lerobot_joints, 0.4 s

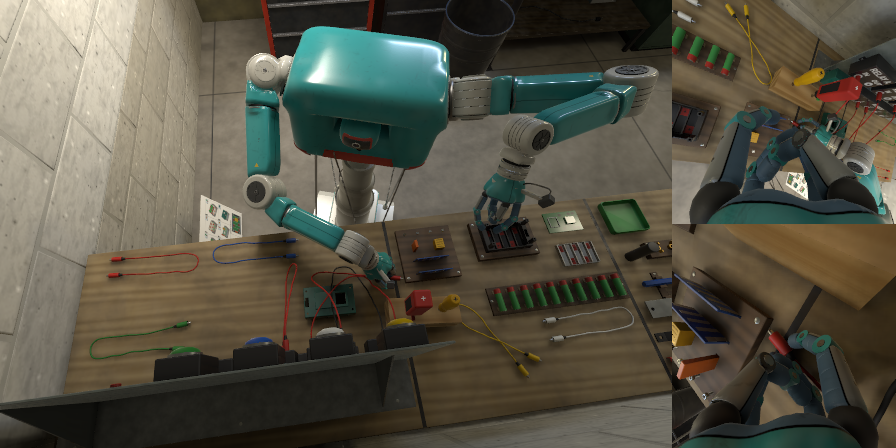R joints 64 6 -58 72 -111 62 -22, 446 158 875, 2 60 -80, -2 -80 -60, 0, tips 0 22 80, 15 0 123, 0 -8 98, -15 0 123. L joints 137 108 -111 144 -93 70 61, 372 334 1140, 60 -3 -80, 80 -4 60, 0, tips 0 -22 80, 15 0 123, 0 8 98, -15 0 123. Torso joints 444. Base. Camera 755 34 1860, -41 -6 -91, -17 98 1
{"right_j1.pos": 64.4, "right_j2.pos": 5.9, "right_j3.pos": -58.3, "right_j4.pos": 72.3, "right_j5.pos": -110.8, "right_j6.pos": 61.6, "right_j7.pos": -21.5, "right_grip.pos": 0, "right_thumb_x.pos": 0.0, "right_thumb_y.pos": 22.2, "right_thumb_z.pos": 79.9, "right_index_x.pos": 15.5, "right_index_y.pos": 0.0, "right_index_z.pos": 123.3, "right_middle_x.pos": 0.0, "right_middle_y.pos": -7.6, "right_middle_z.pos": 97.8, "right_ring_x.pos": -15.1, "right_ring_y.pos": 0.0, "right_ring_z.pos": 123.0, "left_j1.pos": 136.5, "left_j2.pos": 108.0, "left_j3.pos": -110.9, "left_j4.pos": 143.8, "left_j5.pos": -92.6, "left_j6.pos": 69.8, "left_j7.pos": 60.5, "left_grip.pos": 0, "left_thumb_x.pos": 0.0, "left_thumb_y.pos": -21.8, "left_thumb_z.pos": 79.8, "left_index_x.pos": 15.2, "left_index_y.pos": 0.0, "left_index_z.pos": 123.0, "left_middle_x.pos": 0.0, "left_middle_y.pos": 7.7, "left_middle_z.pos": 98.0, "left_ring_x.pos": -15.2, "left_ring_y.pos": 0.0, "left_ring_z.pos": 123.3, "t1.pos": 444.4, "forward.pos": 0.0, "left.pos": 0.0, "turn_left.pos": 0.0}

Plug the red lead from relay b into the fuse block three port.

{"right_j1.pos": 64.2, "right_j2.pos": 5.8, "right_j3.pos": -58.5, "right_j4.pos": 71.9, "right_j5.pos": -110.7, "right_j6.pos": 61.3, "right_j7.pos": -21.9, "right_grip.pos": 0, "right_thumb_x.pos": 0.0, "right_thumb_y.pos": 23.6, "right_thumb_z.pos": 85.4, "right_index_x.pos": 14.3, "right_index_y.pos": 0.0, "right_index_z.pos": 123.1, "right_middle_x.pos": 0.0, "right_middle_y.pos": -17.3, "right_middle_z.pos": 87.3, "right_ring_x.pos": -14.3, "right_ring_y.pos": 0.0, "right_ring_z.pos": 122.7, "left_j1.pos": 136.5, "left_j2.pos": 107.9, "left_j3.pos": -110.9, "left_j4.pos": 143.7, "left_j5.pos": -92.6, "left_j6.pos": 69.8, "left_j7.pos": 60.5, "left_grip.pos": 0, "left_thumb_x.pos": 0.0, "left_thumb_y.pos": -23.4, "left_thumb_z.pos": 85.1, "left_index_x.pos": 15.2, "left_index_y.pos": 0.0, "left_index_z.pos": 122.8, "left_middle_x.pos": 0.0, "left_middle_y.pos": 16.9, "left_middle_z.pos": 86.8, "left_ring_x.pos": -15.0, "left_ring_y.pos": 0.0, "left_ring_z.pos": 122.5, "t1.pos": 444.4, "forward.pos": -0.1, "left.pos": 0.0, "turn_left.pos": 0.0}
